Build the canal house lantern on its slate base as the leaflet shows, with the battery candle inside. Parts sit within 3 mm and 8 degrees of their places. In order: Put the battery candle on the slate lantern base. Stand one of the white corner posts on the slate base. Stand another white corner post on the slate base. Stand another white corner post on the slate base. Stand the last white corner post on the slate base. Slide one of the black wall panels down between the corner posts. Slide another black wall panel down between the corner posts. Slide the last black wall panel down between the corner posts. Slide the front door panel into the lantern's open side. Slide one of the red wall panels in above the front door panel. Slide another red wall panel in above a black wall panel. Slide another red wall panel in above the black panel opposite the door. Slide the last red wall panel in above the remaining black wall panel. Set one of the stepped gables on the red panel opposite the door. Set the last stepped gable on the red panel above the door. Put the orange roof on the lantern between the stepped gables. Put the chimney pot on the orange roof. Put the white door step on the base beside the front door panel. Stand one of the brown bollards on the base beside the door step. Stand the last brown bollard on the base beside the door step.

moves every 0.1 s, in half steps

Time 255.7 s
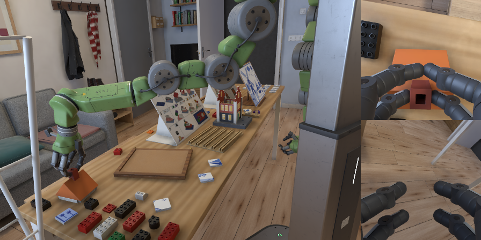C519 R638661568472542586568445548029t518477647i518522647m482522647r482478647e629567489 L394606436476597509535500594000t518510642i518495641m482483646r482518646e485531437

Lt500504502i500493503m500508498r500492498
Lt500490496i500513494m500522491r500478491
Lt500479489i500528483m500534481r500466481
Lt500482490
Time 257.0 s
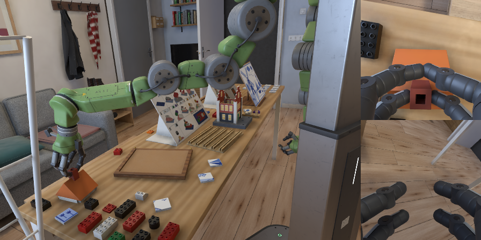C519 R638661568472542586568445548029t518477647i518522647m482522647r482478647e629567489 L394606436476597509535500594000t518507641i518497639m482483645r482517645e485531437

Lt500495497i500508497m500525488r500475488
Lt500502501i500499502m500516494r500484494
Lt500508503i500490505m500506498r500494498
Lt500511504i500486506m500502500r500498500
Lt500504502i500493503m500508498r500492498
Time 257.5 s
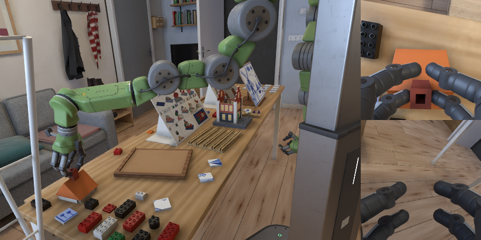C519 R638661568472542586568445548029t518477647i518522647m482522647r482478647e629567489 L394606436476597509535500594008t518514644i518490643m482482646r482518646e485531437

Lt500490496i500512494m500522491r500478491
Lt500479489i500528483m500534481r500466481
Lt500482490i500525485
Lt500491496i500513493m500530485r500470485
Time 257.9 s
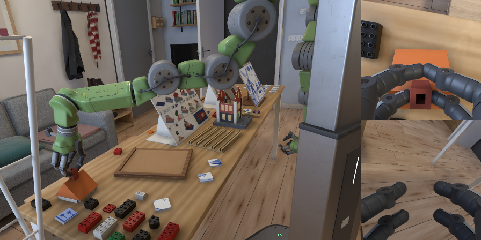C519 R638661568472542586568445548029t518477647i518522647m482522647r482478647e629567489 L394606436476597509535500594000t518508641i518497640m482483646r482517645e485531437

Lt500498499i500504499m500521491r500479491
Lt500505502i500494503m500511496r500489496
Lt500511504i500486506m500501500r500498500
hold
Lt500498499i500502498m500515494r500485494
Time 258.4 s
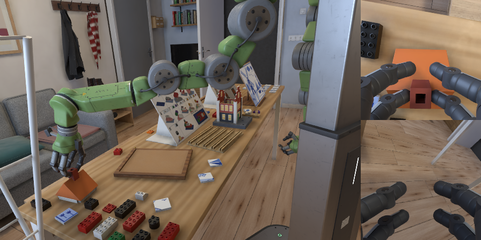C519 R638661568472542586568445548029t518477647i518522647m482522647r482478647e629567489 L394605436476597509535500594016t518517645i518485645m482482646r482518646e485530437

Lt500484492i500522488m500528486r500472486
Lt500479489i500529483m500534481r500466481
Lt500485493i500520489r500467482
Lt500494498i500508497m500525488r500475489
Lt500501501i500498502m500516494r500484494
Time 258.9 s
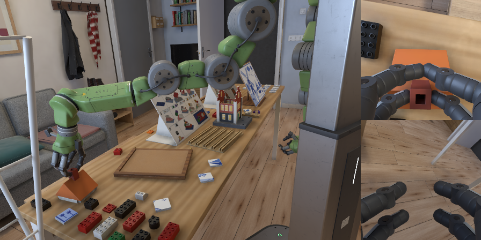C519 R638661568472542586568445548029t518477647i518522647m482522647r482478647e629567489 L394606436476597509535500594000t518508642i518497640m482483645r482517645e485531437

Lt500508503i500489504m500506498r500494498
L503488500t500511504i500486506m500502500r500498500
L503474500t500508503
L503456500t500494498i500508497m500517494r500483494
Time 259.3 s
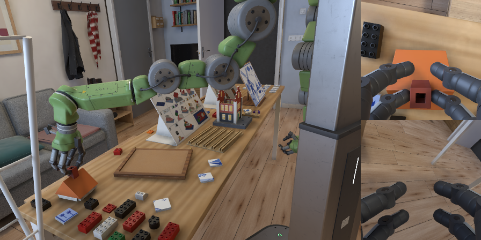C519 R638661568472542586568445548029t518477647i518522647m482522647r482478647e629567489 L394602436476597509535500594017t518518645i518484645m482482646r482519646e485530437

L500440500t500481491i500525486m500530485r500470485
L495426511t500479489i500530482m500534481r500466481
L490414527500502500500t500487493i500519489
L488404548502506499500t500495498i500508497m500525489r500476489
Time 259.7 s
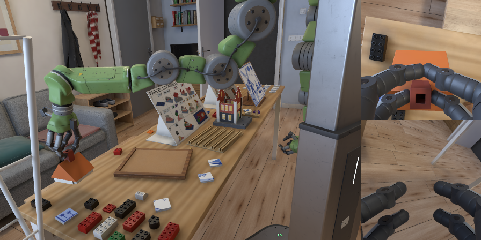C519 R638661568472542586568445548029t518477647i518522647m482522647r482478647e629567489 L392586440476597510536500593000t518508641i518497639m482483646r482517645e485523438

L494396569502510499500t500502501i500498502m500515494r500485494
L504396589502514499500t500509504i500489505m500505499r500495499
L516402600503518498500t500510503i500486505m500502499r500499499
L525412605503522498500t500503501i500495502m500509497r500491497
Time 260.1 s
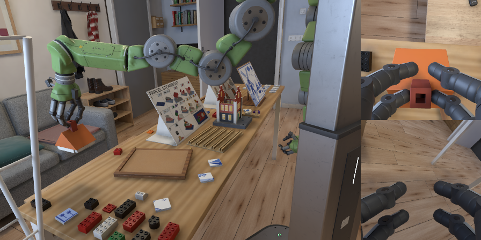C519 R638661568472542586568445548029t518477647i518522647m482522647r482478647e629567489 L393565460478597514547498588013t518516645i518487644m482482646r482519646e484512445

L533420610503522498500t500489495i500513493m500523490r500477490
L541428614503524498500t500479490i500528484m500534482r500466482
L548436613502524496500m500534482
L554442614502524496500t500492496i500512493m500529485r500471485
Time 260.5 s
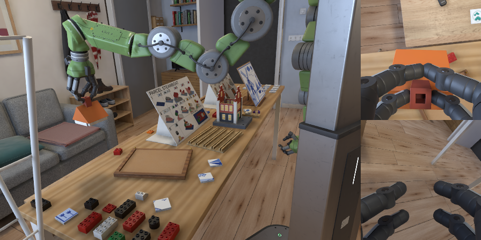C519 R638661568472542586568445548029t518477647i518522647m482522647r482478647e629567489 L402551484482597518561496579000t518507641i518497639m482483646r482517646e487506455

L561446614502526496500t500499499i500503499m500520491r500480491
L567450612503528498500t500506502i500493503m500510496r500490496
L573454610503528498500t500511504i500486506m500502499r500498499
L578458606502526496500
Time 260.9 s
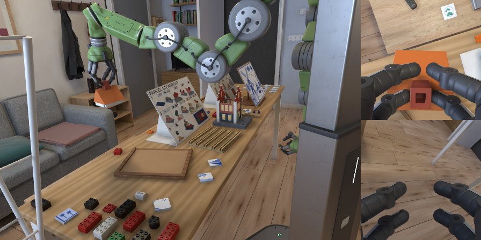C519 R638661568472542586568445548029t518477647i518522647m482522647r482478647e629567489 L416541509487597522575495565010t518515644i518489643m482482646r482518646e492502465

L583460606502528496500t500496498i500504498m500516493r500484493
L586464603500528497500t500482492i500523488m500529486r500471486
L590466603500528497500t500479490i500529484m500534482r500466482
L595468599500528497500i500520489
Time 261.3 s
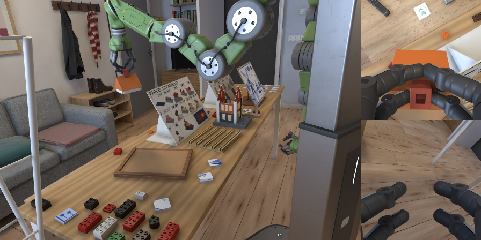C519 R638661568472542586568445548029t518477647i518522647m482522647r482478647e629567489 L435533531494597524587493548000t518508641i518497639m482483645r482517645e499500475

L600470595500530497500t500495498i500508496m500524489r500476489
L604474590502530499500t500502501i500498501m500515494r500485495
L607476585502528499500t500509504i500489505m500505499r500495499
L609480581500528500500t500511504i500486506m500502500r500498500
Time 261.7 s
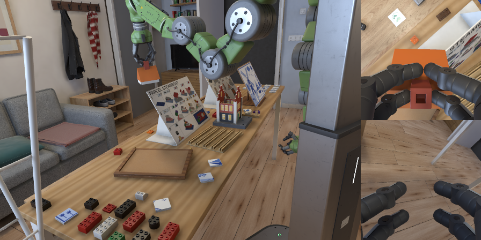C519 R638661568472542586568445548029t518477647i518522647m482522647r482478647e629567489 L457528551499597525596493529005t518513644i518492642m482482646r482518646e507498484

L612480579500530500500t500503501i500495502m500509497r500490497
L617484575500530500500t500489495i500514493m500523490r500477490
L618486570500530500500t500478489i500529483m500534481r500466481
L620490566500530500500t500482491i500524485
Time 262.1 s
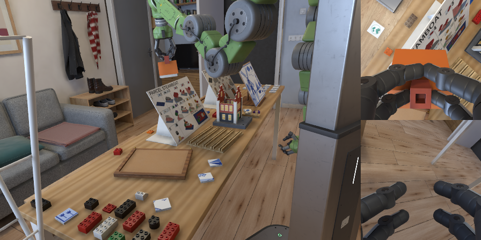C519 R638661568472542586568446548029t518477647i518522647m482522647r482478647e629567489 L482525567504597524600494507000t518508641i518497640m482483645r482517645e517497492

L624492560500530500500t500492496i500512493m500529485r500471485
L627496555501532502500t500499499i500503499m500520491r500480491
L628500552503532500500t500505502i500493503m500510496r500490496
L630504546503530500500t500511504i500485506m500502500r500499500
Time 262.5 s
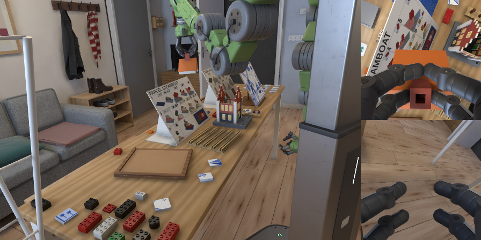C519 R638661568472542586568446548029t518477647i518522647m482522647r482478647e629567489 L510525580509597523598495483000t518511642i518494641m482482646r482518646e528496498

L631510540501530502500
L631516533501530502500t500496499i500504498m500517494r500484494
L632524525502528503500t500482492i500524487m500530485r500470485
L629536514504526502500t500478489i500529483m500534481r500466481
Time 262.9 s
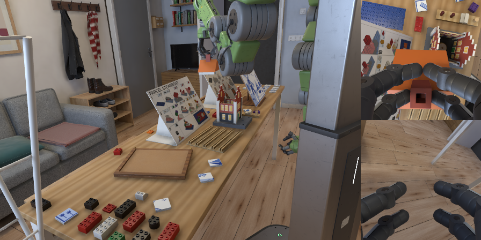C519 R638661568472542586568446549029t518477647i518522647m482522647r482478647e629567489 L538530587511597522593498463000t518508641i518497639m482483646r482517646e541499502

L622548504503524500500t500486493i500520489
L604556493501520502500t500495498i500507497m500524489r500475489
L575558484501512502500t500502501i500498502m500515494r500485494
L543550484502506499500t500509503i500489505m500505498r500495498
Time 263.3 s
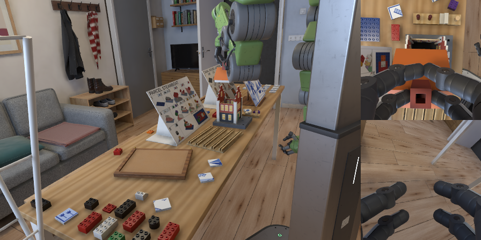C519 R639661568472542586569446549029t518477647i518522647m482522647r482478647e629567489 L559542585512597522587500452000t518509642i518496640m482483646r482518646e551508500

L517538490t500511503i500486505m500502499r500498499
L504522495t500504501i500495502m500509497r500491497
Lt500489495i500513493m500522490r500478490e500556517
Lt500478490i500528484m500534482r500466482
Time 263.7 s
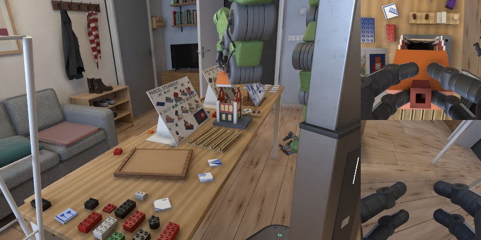C519 R638661568472542586568446549029t518477647i518522647m482522647r482478647e629567489 L560547585513597522587499451000t518510642i518494641m482483646r482517645e551512498

Li500524486m500533482
Lt500492496i500512494m500529485r500471486
L499498496t500499499i500503499m500520491r500480492
Lt500506502i500493503m500510496r500490497
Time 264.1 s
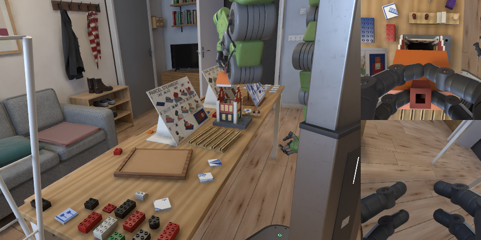C519 R639661568472542586568446549029t518477647i518522647m482522647r482478647e629567489 L560547585513597522587499451000t518509642i518496640m482483645r482517645e551512498

Lt500511504i500486506m500502500r500499500
hold
Lt500496499i500505499m500517494r500484494
Lt500482492i500523487m500530485r500470485
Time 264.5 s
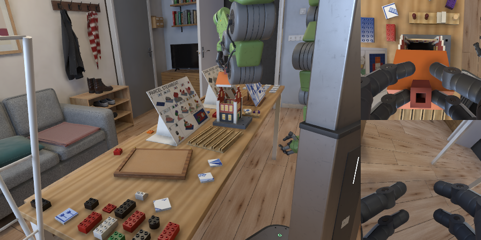C519 R638661568472542586568446549029t518477647i518522647m482522647r482478647e629567489 L560547585513597522587499451008t518514644i518489644m482483646r482518646e551512498

L503498500t500479489i500529483m500534481r500466481
L505500504t500486493i500519488r500467482
L505500506t500495497i500508496m500525487r500475488
L506500508t500502501i500499501m500516493r500484494
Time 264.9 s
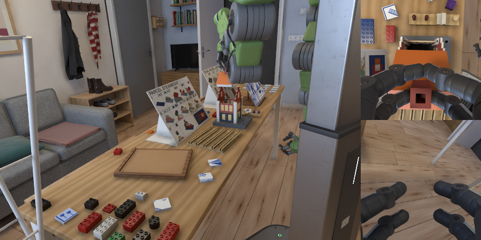C519 R639661568472542586568446549029t518477647i518522647m482522647r482478647e629567489 L561547586513597522587499451000t518508641i518497640m482483646r482517645e552512499

L506500508t500508503i500490505m500506498r500494498
L506502505t500511504i500486506m500502500r500498500
L505498506502500499500t500506503i500491504m500505499r500495499
L505500506t500492497i500510495m500519492r500481492
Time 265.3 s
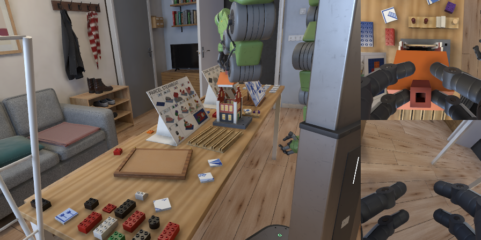C519 R639661568472542586568446549029t518477647i518522647m482522647r482478647e629567489 L562548589514597522587499451015t518517645i518486645m482482646r482518646e552511501

L505498506t500480490i500526485m500532483r500468483
L505498506t500480490i500527484m500534481r500466481
L505500506t500488494i500517491r500467483
L506500505502500499500t500495498i500508497m500525488r500475489
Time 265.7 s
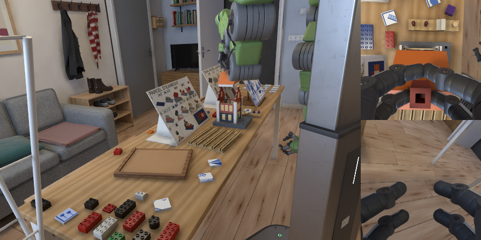C519 R639661568472542586568446549029t518477647i518522647m482522647r482478647e629567489 L563548590514597522587499451000t518507641i518497639m482483646r482517645e553511503

L506498505t500502500i500499501m500516493r500485494
L506496505t500509503i500489504m500506498r500494498
L504498505t500511504i500485506m500502500r500499500
L501500502t500505502i500492503m500507498r500494498
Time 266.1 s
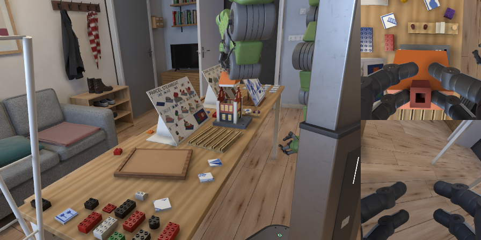C519 R639661568472542586568446549029t518477647i518522647m482522647r482478647e629567489 L565548592514596523587499451014t518517645i518487644m482482646r482518646e553510504

L502502499t500491496i500511494m500521491r500480491
L500506497t500479490i500528484m500533482r500467483
L499508496t500481491i500526485m500534481r500466482
L499508496t500490495i500514493m500530484r500469484
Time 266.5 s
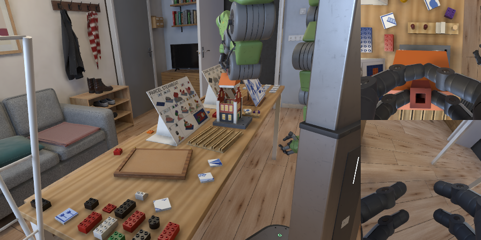C519 R639661568472542586568446549029t518477647i518522647m482522647r482478647e629567489 L565550592514596523587499451000t518508641i518497639m482483645r482517645e553511504

L499508496t500497499i500504499m500522491r500479491
Lt500504502i500495503m500512496r500488496
Lt500511504i500486506m500502500r500498500
L499498498i500486505
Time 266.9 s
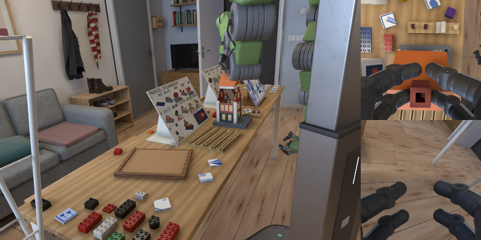C519 R639661568472542586568446549029t518477647i518522647m482522647r482478647e629567489 L565551592514596523587499451008t518514644i518490643m482482646r482518646e553512504

Lt500501500i500498501m500511496r500489496
Lt500486494i500518491m500525488r500476489
Lt500478489i500530483m500535480r500466481
Lt500483491i500524486m500534481e500530507
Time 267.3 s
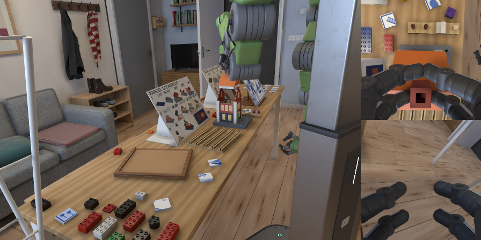C519 R639661568472542586568446549029t518477647i518522647m482522647r482478647e629567489 L565551593514596523587499451000t518508641i518497639m482483645r482517645e553512504

L498498494t500492496i500511494m500528486r500472486
L497500492t500499500i500501500m500519492r500481492
L498498494t500506503i500492504m500509497r500491497
Lt500511504i500485506m500501500r500498500
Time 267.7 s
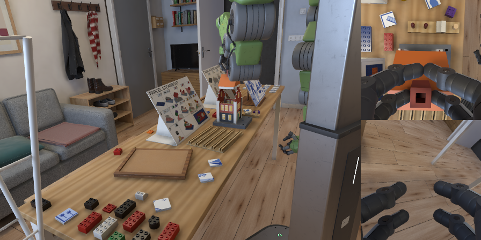C519 R639661568472542586568446549029t518477647i518522647m482522647r482478647e629567489 L564551592514596523587499451001t518511643i518494642m482483646r482518646e553514504

Li500487505
Lt500497498i500504498m500515494r500485494
Lt500483492i500523488m500529486r500472486
Lt500478489i500530483m500534481r500466481
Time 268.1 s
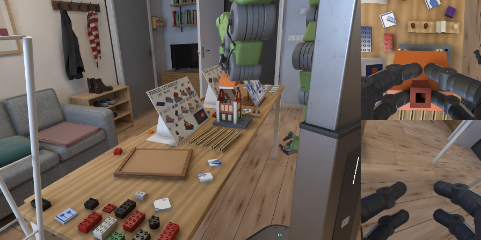C519 R639661568472542586568446549029t518477647i518522647m482522647r482478647e629567489 L564551592514596523587499451000t518508641i518496640m482483646r482517645e553514504

L499506496t500485493i500521488r500467482
L500518497t500492497i500512494m500529486r500471486
L499534498t500499500i500502499m500520492r500480492
L499546498t500506502i500493503m500510497r500490497
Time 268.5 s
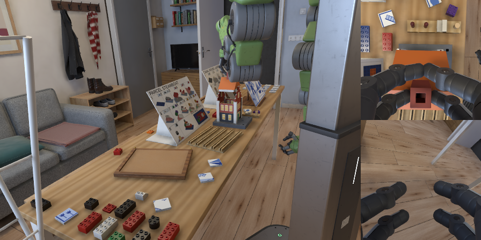C519 R639661568472542586568446549029t518477647i518522647m482522647r482478647e629567489 L564557592514596523587499451000t518508642i518496640m482483646r482517645e553517504

L499548498t500511504i500485506m500502500r500498500
L500542497i500487505
L500534497t500496498i500505498m500516493r500484493
L500528497t500482492i500524487m500530485r500470485
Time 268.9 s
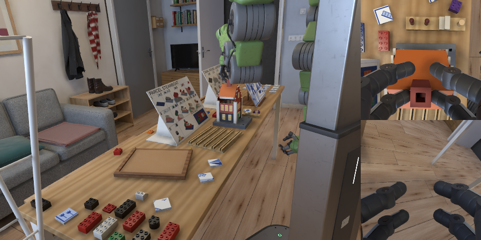C519 R639661568472542586568446549029t518477647i518522647m482522647r482478647e629567489 L565566592514596522587499451008t518514644i518489643m482483646r482518646e553522503

L500520497t500479489i500529483m500534481r500466481
L500516497t500486493i500519489r500467482
L500514497t500495498i500507497m500524489r500476489
L499512498502500499500t500502501i500498501m500515494r500485494
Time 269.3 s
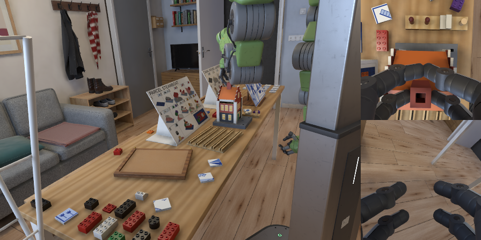C519 R639661568472542586568446549029t518477647i518522647m482522647r482478647e629567489 L565570593514596523587499451000t518508641i518497640m482483646r482517645e553524503

L499510498t500509504i500489505m500505499r500495499
L499508496t500511504i500486506m500502500r500498500
Lt500503501i500495502m500509497r500491497
L500500497t500489495i500514493m500523489r500477490
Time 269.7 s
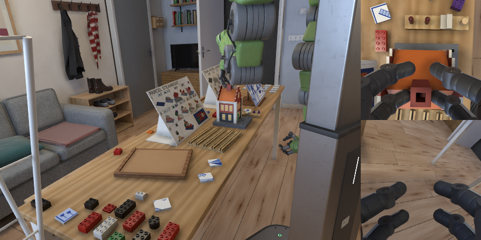C519 R639661568472542586568446549029t518477647i518522647m482522647r482478647e629567489 L565571592515596523587499451012t518516644i518487644m482482646r482518646e553526502

Lt500478489i500529483m500534481r500466481
L499498498t500482491i500525485
Lt500492496i500512493m500529485r500471485
Lt500499500i500503500m500520492r500480492
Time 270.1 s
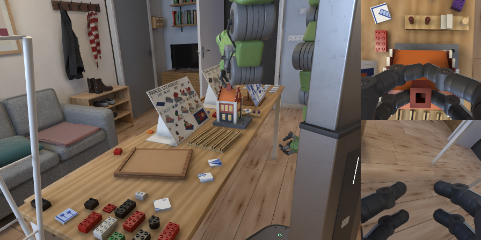C519 R639661568472542586568446549029t518477647i518522647m482522647r482478647e629567489 L565572593515596523587499451000t518508641i518497639m482483645r482517645e553526502

Lt500506502i500493503m500510496r500490496
Lt500511504i500485506m500502500r500499500
Lt500511503m500501500r500499500
Lt500510503i500486504m500498500r500502500
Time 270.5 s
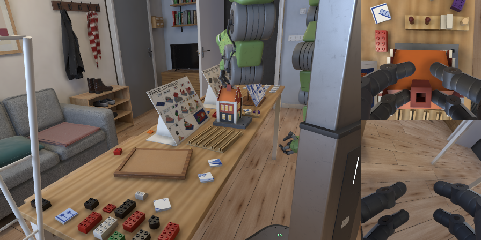C519 R639661568472542586568446549029t518477647i518522647m482522647r482478647e629567489 L565571593515596523587499451018t518518645i518484645m482482646r482519646e553526502

Lt500508501i500489502m500495500r500505500
Lt500506501i500491501m500494500r500505500
Li500495501
hold
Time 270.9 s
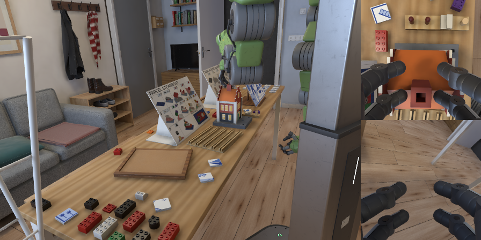C519 R639661568472542586568446549029t518477647i518522647m482522647r482478647e629567489 L565572593515596523587499451034t518525646i518475647m482476646r482524646e553526502

hold
L500484497
L500466497t500499500i500501499
L500448497
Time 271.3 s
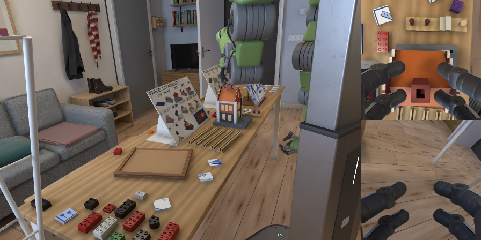C519 R639661568472542586568446549029t518477647i518522647m482522647r482478647e629567489 L565567593514596523587499451034t518525646i518475647m482476646r482524646e553524502

L499440496t500498500i500503499m500502500r500498500
L498444497i500504499m500503499r500497499
L498458497t500491497i500514496m500514496r500486496
L500476497t500499500i500501500m500501500r500499500
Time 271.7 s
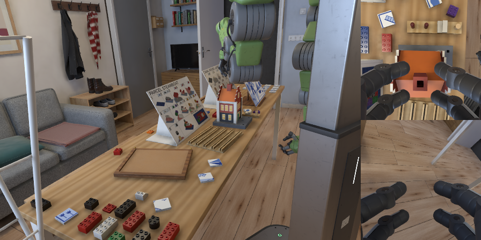C519 R639661568472542586568446549029t518477647i518522647m482522647r482478647e629567489 L565556593515596524587499451021t518520645i518483644m482482644r482517644e553517503

Lt500492498i500510497m500510497r500490497
Lt500503502i500494503m500494503r500506503
Lr500505502
Lm500494502
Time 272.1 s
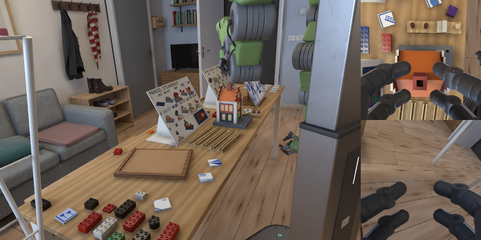C519 R639661568472542586568446549029t518477647i518522647m482522647r482478647e629567489 L565556593514596523587499451025t518521646i518480646m482480647r482520646e553517504

B500496501
Li500499500m500499500 B500491503
B500484506
B500478508
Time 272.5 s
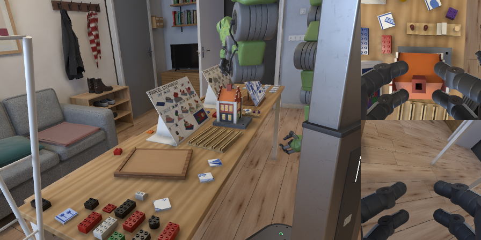C519 R641661570471542586568445549029t518477647i518522647m482522647r482478647e632567491 L566556594515596524588499452027t518522647i518478647m482478647r482522647e556517505

B500472510
B501466512
B501461514
B501456516
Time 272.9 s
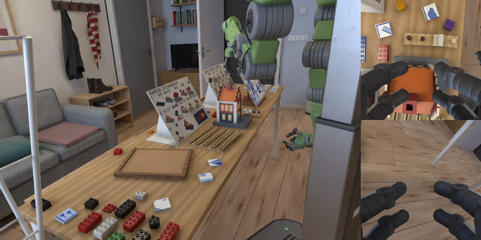C519 R649661580468542585566445552029t518477647i518522647m482522647r482478647e642567500 L574556601513596524590499455027t518522647i518478647m482478647r482522647e566517511

B501452517
B501447519
B501444520
B501441521
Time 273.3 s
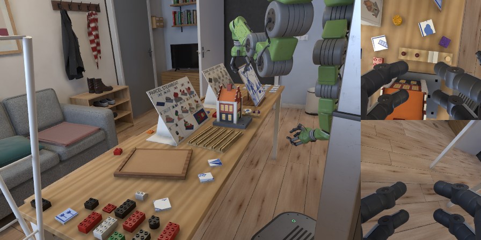C519 R661661596463542583563446556029t518477647i518522647m482522647r482478647e658567514 L585556612512596525592499461027t518522647i518478647m482478647r482522647e581517521

B501439522
B502437523
B502437523
B502436523
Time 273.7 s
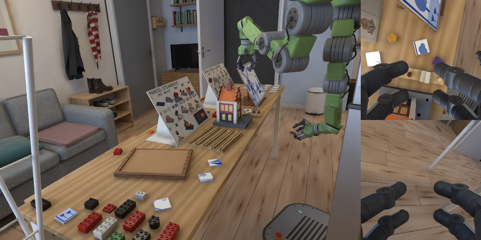C519 R674661614457542580559446560029t518477647i518522647m482522647r482478647e676567533 L597556626510596525594499467027t518522647i518478647m482478647r482522647e599517535

B501436523
B501437523
B501440522
B502442521
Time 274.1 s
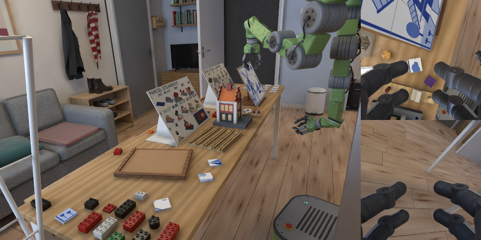C519 R685661634452542577555446564029t518477647i518522647m482522647r482478647e693567553 L608556640508596526596499474027t518522647i518478647m482478647r482522647e616517549

B502444520
B501447519
B500452517
L500498496 B501457515
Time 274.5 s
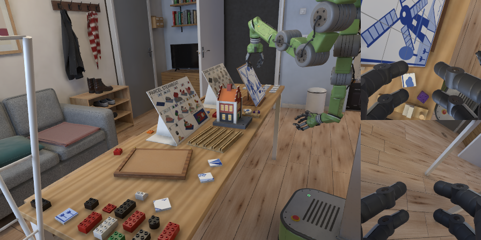C519 R693661650448542574551446567029t518477647i518522647m482522647r482478647e706567570 L615557652507596526598499479027t518522647i518478647m482478647r482522647e629517562

B501461514
B500467512
B500473510
B500479508
